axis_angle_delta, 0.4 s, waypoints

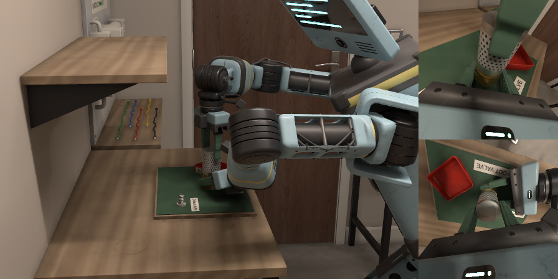R 521 31 965, 0 0 -100, -68 73 0, 49. L 521 32 884, 68 -63 -38, -68 -73 0, 49. Base. Camera 248 1393 1423, 19 -94 -29, -98 -20 0

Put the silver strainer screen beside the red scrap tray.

right position: 0.5 -0.4 5.7; rotation: 0.00 0.00 -1.00 18.5; gripper: 3.9
left position: 0.0 0.0 0.0; rotation: 0.15 -0.89 -0.42 0.1; gripper: 3.9
base: 0.0 0.0 0.0
